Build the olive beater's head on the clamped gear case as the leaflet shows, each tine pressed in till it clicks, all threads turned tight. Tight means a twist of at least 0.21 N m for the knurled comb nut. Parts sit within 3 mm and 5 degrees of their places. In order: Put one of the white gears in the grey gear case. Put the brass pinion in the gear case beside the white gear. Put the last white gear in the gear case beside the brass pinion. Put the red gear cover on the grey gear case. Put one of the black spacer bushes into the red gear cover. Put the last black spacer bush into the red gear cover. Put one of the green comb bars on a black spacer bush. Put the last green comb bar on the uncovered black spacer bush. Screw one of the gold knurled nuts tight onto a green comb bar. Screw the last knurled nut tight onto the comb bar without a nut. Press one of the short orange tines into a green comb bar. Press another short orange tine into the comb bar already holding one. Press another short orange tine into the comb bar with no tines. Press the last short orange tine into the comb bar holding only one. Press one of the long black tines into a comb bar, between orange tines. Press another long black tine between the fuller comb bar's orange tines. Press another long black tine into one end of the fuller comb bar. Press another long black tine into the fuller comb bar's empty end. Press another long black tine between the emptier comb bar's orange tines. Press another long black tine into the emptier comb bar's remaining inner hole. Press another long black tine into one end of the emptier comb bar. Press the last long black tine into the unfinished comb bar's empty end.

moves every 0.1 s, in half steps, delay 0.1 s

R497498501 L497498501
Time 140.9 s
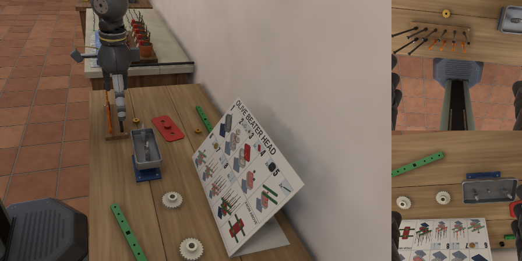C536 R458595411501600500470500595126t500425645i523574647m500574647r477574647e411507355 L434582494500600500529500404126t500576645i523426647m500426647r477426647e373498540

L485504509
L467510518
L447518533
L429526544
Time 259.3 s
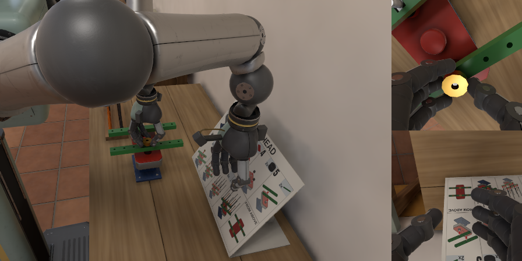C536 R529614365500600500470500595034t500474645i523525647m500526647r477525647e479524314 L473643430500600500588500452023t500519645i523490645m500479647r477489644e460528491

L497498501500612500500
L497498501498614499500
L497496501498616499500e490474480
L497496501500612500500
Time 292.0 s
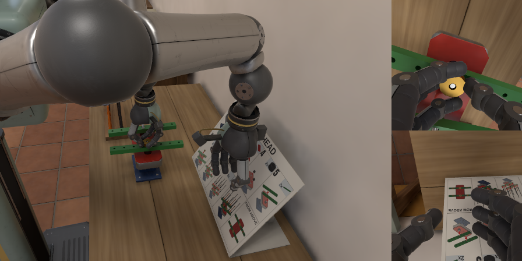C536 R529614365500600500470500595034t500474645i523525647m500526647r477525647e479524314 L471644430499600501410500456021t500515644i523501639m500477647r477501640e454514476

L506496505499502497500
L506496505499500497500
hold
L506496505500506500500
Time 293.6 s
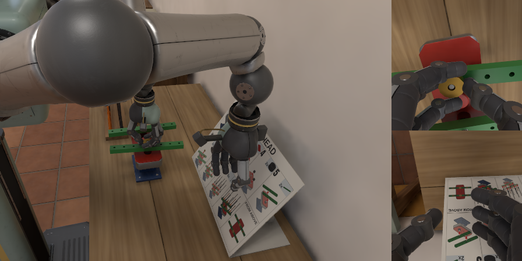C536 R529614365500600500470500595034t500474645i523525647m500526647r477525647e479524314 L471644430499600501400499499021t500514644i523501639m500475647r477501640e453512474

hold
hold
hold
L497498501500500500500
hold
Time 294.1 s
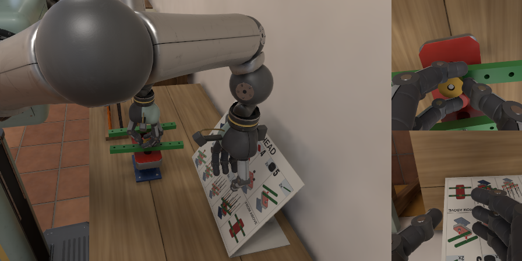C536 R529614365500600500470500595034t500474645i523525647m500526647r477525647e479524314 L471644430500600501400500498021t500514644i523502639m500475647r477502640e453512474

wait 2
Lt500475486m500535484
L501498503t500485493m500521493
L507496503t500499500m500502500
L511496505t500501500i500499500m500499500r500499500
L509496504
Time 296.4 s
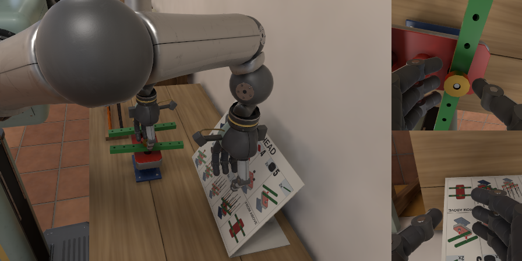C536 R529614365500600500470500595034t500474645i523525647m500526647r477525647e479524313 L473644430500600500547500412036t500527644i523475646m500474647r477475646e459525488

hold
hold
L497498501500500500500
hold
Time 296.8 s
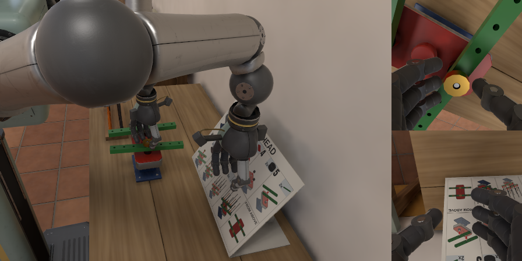C536 R529614365500600500470500595034t500474645i523525647m500526647r477525647e479525313 L473644430500600500565500424034t500527644i523475646m500475647r477475646e459526489

L497500501500502500500t500498500i500503500m500503500r500503500
L497500501500504500500t500495500i500505500m500505500r500504500
L497498501500508500500t500491500r500504500
L497498501500512500500t500494501i500505500m500505500r500504500
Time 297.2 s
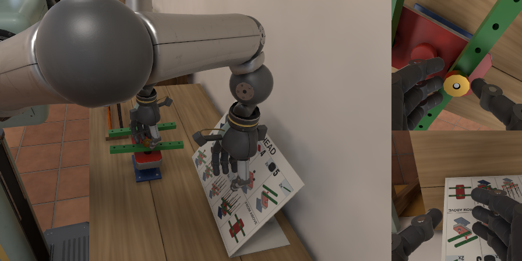C536 R529614365500600500470500595034t500474645i523525647m500526647r477525647e479525314 L473644430499600500563500423029t500525644i523478646m500478647r477478646e459526489

L497498501500518500500t500499501i500505500m500500499r500504500
L497498503500526500500t500502500i500505500m500500499r500504500
L497500503498526499500t500499499i500501500m500501499r500501500
Lt500493498i500501500m500504500r500501500
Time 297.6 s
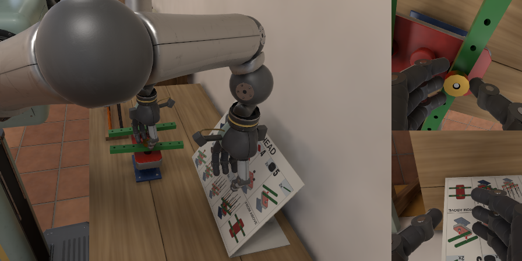C536 R529614365500600500470500595034t500474645i523525647m500526647r477525647e479525314 L473643430499600500551500414028t500524645i523483647m500478646r477482646e459525488

L497498501500504500500t500488497i500502499m500506499r500502499
Lt500485495i500505498m500508498r500505498
Lm500508498
Lt500480491i500507497m500513496r500507497
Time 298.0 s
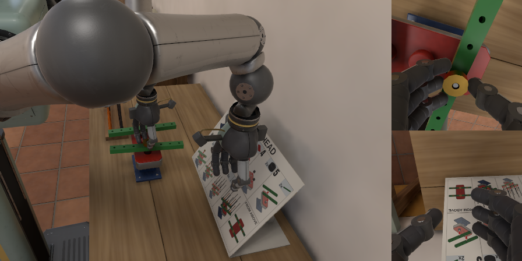C536 R529614365500600500470500595034t500474645i523525647m500526647r477525647e479525313 L473644430499600500547500412025t500521645i523486645m500478647r477485645e459525488

L496498505500502500500t500470485i500511496m500520493r500511496
L496498505500504500500t500467482i500512495m500522492r500512495
L496498505500504500500m500524491
L495498506500504500500t500469482i500506497m500526490r500506498
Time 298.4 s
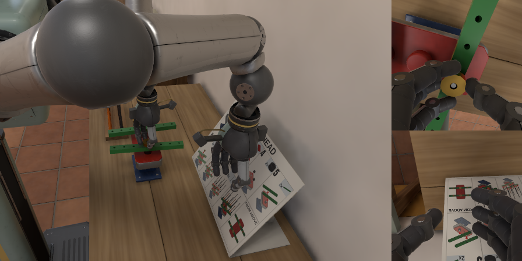C536 R529614365500600500470500595034t500474645i523525647m500526647r477525647e479525313 L473644429499600500545500411023t500517644i523497641m500476647r477495641e459525488

L494498508500506500500t500470483i500503499m500528490
L493498510500518500500
L494498508500538500500
L496498509501554498500t500471484
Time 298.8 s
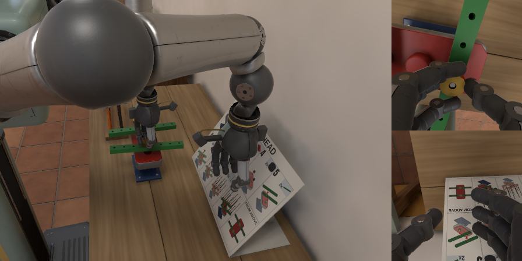C536 R529614365500600500470500595034t500474645i523525647m500526647r477525647e479524313 L473644429499600499535500406022t500516643i523501639m500476647r477499640e459524487

L497498512501560498500m500529489e493482486
L495498511500548500500
L495498511500526500500
Lt500473485
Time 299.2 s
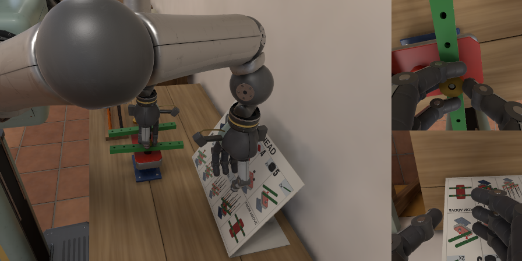C536 R529614365500600500470500595034t500474645i523525647m500526647r477525647e479524314 L473644429499600500499500400021t500515643i523501639m500475647r477500640e458521485

hold
hold
L497498503500500500500
hold
hold
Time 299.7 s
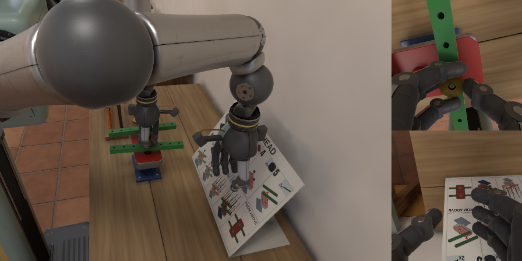C536 R529614365500600500470500595034t500474645i523525647m500526647r477525647e479524314 L473644429499600500498500400021t500514643i523501639m500475647r477500640e458521484

Lt500474486m500531488
L497498501500500500500
hold
Lt500474486i500501500m500534487r500501500
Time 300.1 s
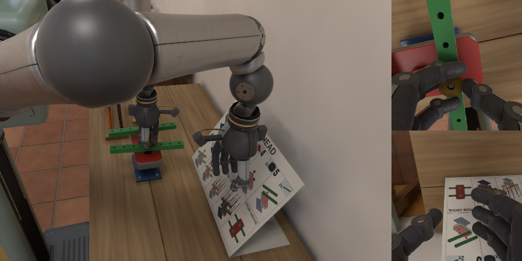C536 R529614365500600500470500595034t500474645i523525647m500526647r477525647e479524314 L473644428499600500499500400021t500513643i523501639m500474647r477500640e458522484

hold
L497498501500500500500
hold
Li500501500m500536485r500501500
hold
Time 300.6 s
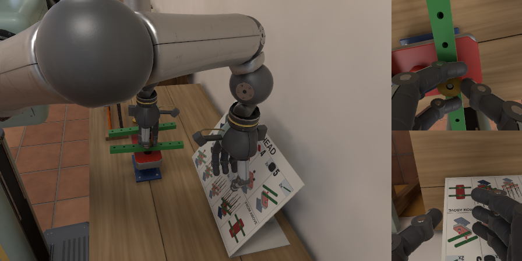C536 R529614365500600500470500595034t500474645i523525647m500526647r477525647e479524314 L473644428499600500500500400021t500512643i523502639m500473648r477500640e458522483

Lt500478489m500530489
L497498507498504499500t500491496m500514497
L496498514498506499500t500501500i500499500m500500501r500499500
L495498515m500499500
Lt500499499i500498500m500498500r500498500
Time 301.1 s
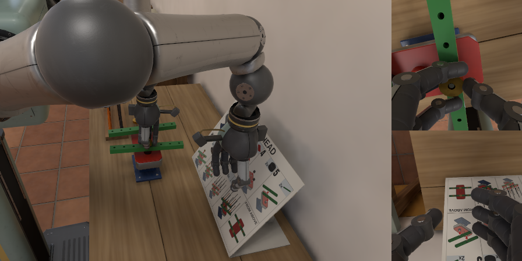C536 R529614365500600500470500595034t500474645i523525647m500526647r477525647e479524314 L473643429499600500498500400025t500516644i523502639m500474648r477501640e458521484

L494500508500502500500i500498500r500498500
L495500506t500498499i500496501m500497500r500496501
Lt500502499i500490503m500495500r500490503
Lt500508499i500480505m500493499r500481505
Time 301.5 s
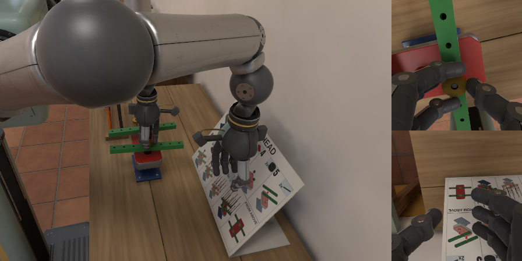C536 R529614365500600500470500595034t500474645i523525647m500526647r477525647e479524314 L473643429499600500497500400030t500519645i523499640m500471648r477498640e457521485

Lt500511499i500477505m500493498r500476505
Lt500512499i500481504m500497498r500481504
Lt500507500i500488502m500500499
Lt500502501m500502500
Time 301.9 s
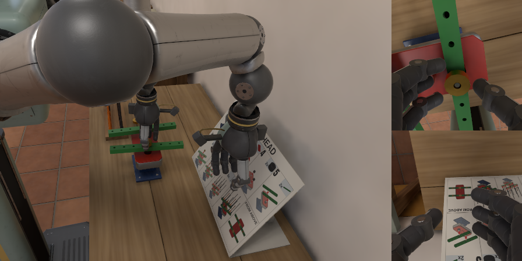C536 R529614365500600500470500595034t500474645i523525647m500526647r477525647e479524314 L472643430499600500497500400046t500530644i523477645m500465646r477476645e457521485

L498496499i500497501m500503500r500498501
L497492501i500498501m500503500
L499476502m500503501
L501456503500498500500m500503500r500499500
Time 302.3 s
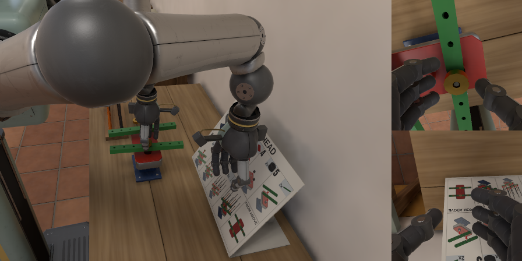C536 R529614365500600500470500595034t500474645i523525647m500526647r477525647e479525314 L473642430499600500497500400044t500530645i523473646m500468646r477473647e457521485

L514448504500492500500m500503500
L532454508500486500500
L550472512500482500500m500502500
L564490514500478500500
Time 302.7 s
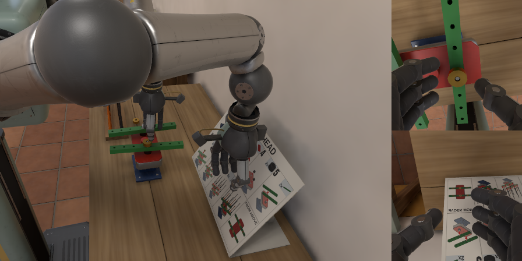C536 R529614365500600500470500595034t500474645i523525647m500526647r477525647e479524313 L478633431499600500505500400041t500530645i523472647m500471647r477472646e454516488

L560518514500480500500
L549538514501482498500
L529544509501488498500
L511540505
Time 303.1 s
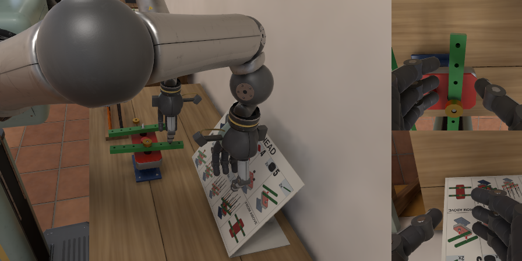C536 R530614365500600500470500595034t500474645i523525647m500526647r477525647e479525314 L490638434499600500519500402040t500530645i523472647m500472647r477472646e457521487

L501524503
hold
hold
hold
hold
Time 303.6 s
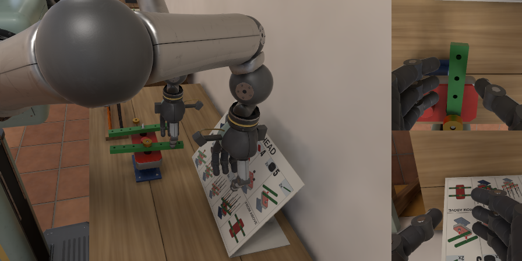C536 R529614365500600500470500595034t500474645i523525647m500526647r477525647e479524313 L491642434500600500520500402040t500530645i523472647m500472647r477472646e459525486

L498512499t500497500i500503500m500503500r500503500
L498526499t500494500i500506500m500506500r500506500e508514488
L497528501t500491500i500509500m500509500r500509500
L499522502t500489500i500511500m500511500r500511500
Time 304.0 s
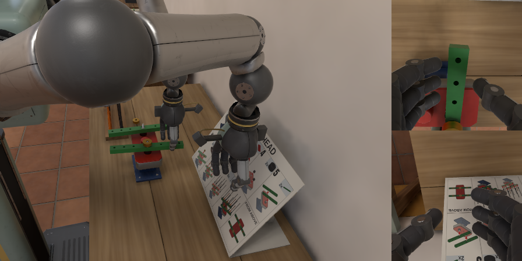C536 R529614365500600500470500595034t500474645i523525647m500526647r477525647e479525313 L491646434499600500520500402034t500527645i523476647m500475647r477475646e460526485

L497512501t500497500i500501500m500501500r500501500
L497502501t500488496i500506498m500506498r500506498
Lt500499500i500501500m500501500r500502500
Lt500496500i500500501m500500501r500504500
L497498503500496500500t500496499i500502500m500502500r500501500
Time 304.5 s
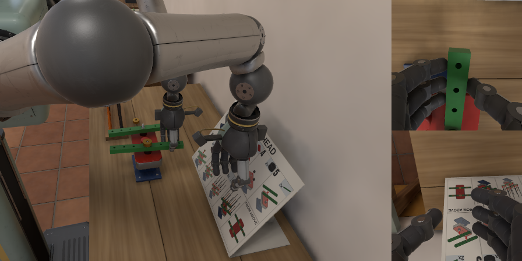C536 R529614365500600500470500595034t500474645i523525647m500526647r477525647e479525313 L492648434500600500520500402019t500519644i523482646m500482646r477482646e461528485

L495498506500492500500t500484494i500508497m500508497r500507498
L496500509500492500500t500475487i500514494m500514494r500513494
L496500509501492498500t500473486i500513495r500514495
L495498511501490498500t500473486i500513495m500514495r500515494
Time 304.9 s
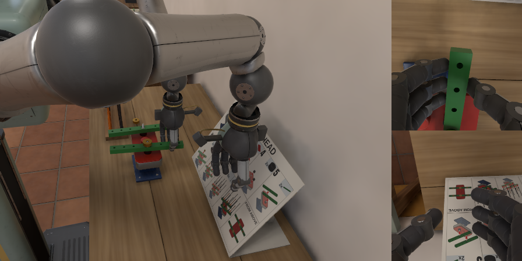C536 R529614365500600500470500595034t500474645i523525647m500526647r477525647e479525313 L491648434499600500524500403017t500518644i523484646m500483646r477483646e461528485

L494498513500490500500i500512496m500513496
hold
L496498509500496500500
hold
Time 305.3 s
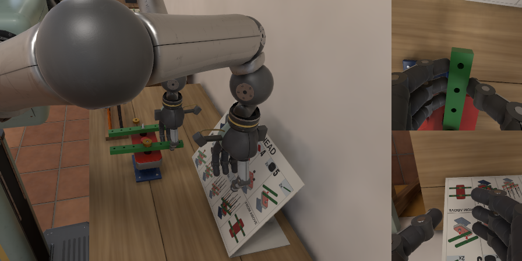C536 R529614365500600500470500595034t500474645i523525647m500526647r477525647e479525313 L491648435500600499529500404016t500518644i523485646m500484646r477483646e461529487

hold
hold
hold
L497498501500500500500
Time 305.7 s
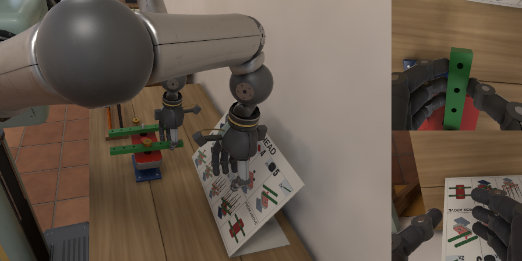C536 R529614365500600500470500595034t500474645i523525647m500526647r477525647e479525314 L491648435500600499529500404016t500518644i523485646m500484646r477483646e461529487

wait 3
Lt500477488i500510496m500511496r500513495
L497498503t500490496i500504498m500505498r500505498
L496496505t500501500i500500501m500499500r500499500
L495496506i500499500
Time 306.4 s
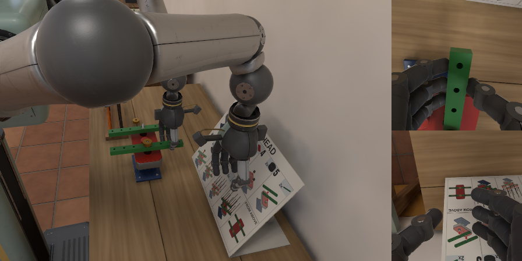C536 R529614365500600500470500595034t500474645i523525647m500526647r477525647e479525313 L491648435500600500529500404016t500518644i523484646m500483646r477483646e461529487

Lm500499500r500499500
Lt500500499i500499500m500499500r500499500
Lt500501499i500497500m500497500r500497500
Lt500505499i500493500m500493500r500494500
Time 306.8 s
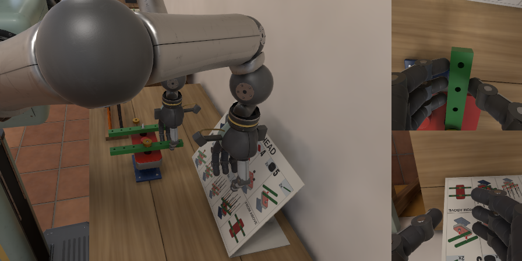C536 R529614365500600500470500595034t500474645i523525647m500526647r477525647e479525313 L491648436500600499529500404021t500521645i523483646m500482646r477482646e460528488

Lt500510500i500489500m500490500r500490500
Lt500515500i500488500m500488500r500488500
Lt500510500i500491500
Lt500505500i500494500
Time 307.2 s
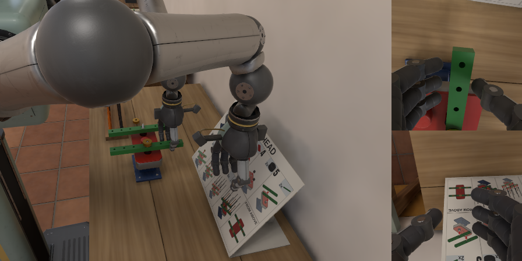C536 R529614365500600500470500595034t500474645i523525647m500526647r477525647e479525313 L491648436500600500529500404037t500528644i523474646m500474646r477473646e460528488

hold
Lt500500501
L499494502
L497478503
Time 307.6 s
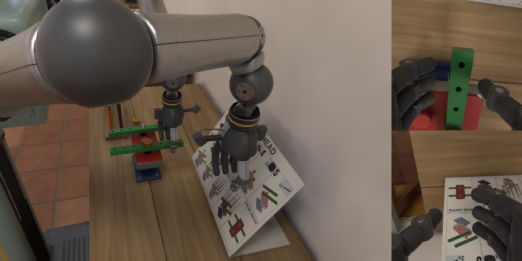C536 R529614365500600500470500595034t500474645i523525647m500526647r477525647e479525313 L491648436500600500529500404048t500534644i523468646m500468646r477468646e460528488

L496458505
L489452519501502498500
L480458539500504500500
L466472564500508500500
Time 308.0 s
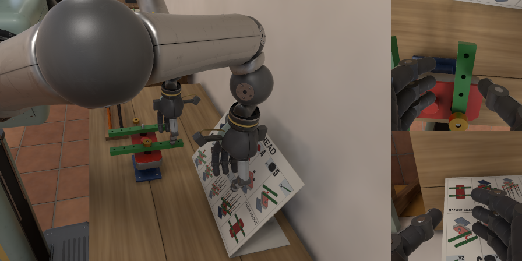C536 R529614365500600500470500595034t500474645i523525647m500526647r477525647e479525313 L490640439500600500528500404048t500534645i523468646m500468646r477468646e458523490

L456484586500510500500
L452494595500512500500r500500501
L453502597500514500500e460500587
L452510599499518502500e461532603
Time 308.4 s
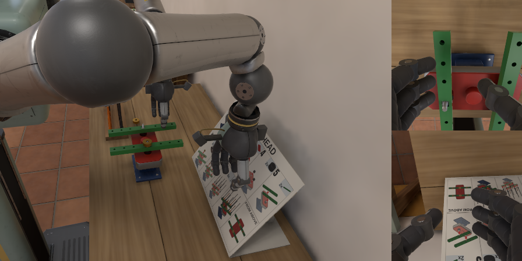C536 R529614365500600500470500595034t500474645i523525647m500526647r477525647e479525313 L481637457501600500520500402048t500534645i523468646m500468646r477467646e450518505

L453516597501518503500e458546606
L456526596502518501500e455554598
L459532593500518500500e448560593
L462542593500516500500e443572590
